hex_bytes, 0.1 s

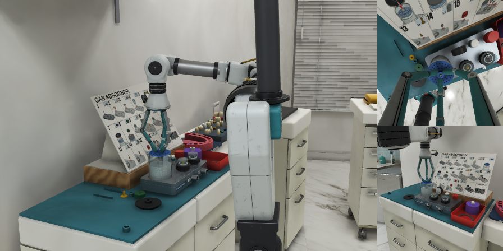R -108 505 1688, 0 100 0, 98 0 18, 14, tips 0 -12 199, 12 8 199, -12 7 200. Base. Camera 665, 0 24 97, 100 1 0

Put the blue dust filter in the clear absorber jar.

7FE802821800800800FFC800800800800800800800800800800800800
